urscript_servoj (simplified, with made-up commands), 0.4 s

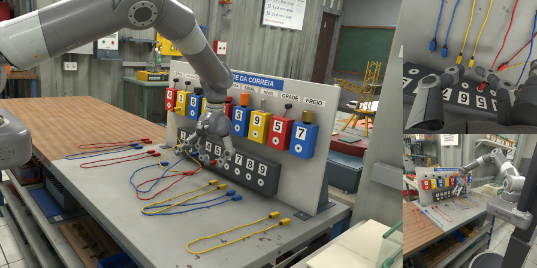R joints 40 58 49 85 -67 64 -103, 704 -102 94, 8 0 -100, -29 96 -2, 22, tips 0 -23 175, 30 124 157, 0 22 178, -30 124 157. Torso joints 839. Base. Camera -18 -828 467, 65 71 -27, 75 -65 9
servoj([0.7063, 1.0161, 0.8581, 1.4823, -1.1779, 1.1226, -1.8006])
rq_move(219)
set_thumb([0.000, -0.023, 0.175])
set_index([0.030, 0.124, 0.157])
set_middle([0.000, 0.022, 0.178])
set_ring([-0.030, 0.124, 0.157])
set_torso([0.839])
set_base([0.000, 0.000, 0.0000])

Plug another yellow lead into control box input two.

servoj([0.6193, 1.0771, 0.7979, 1.4268, -1.2161, 1.1110, -1.7663])
set_index([0.030, 0.125, 0.157])
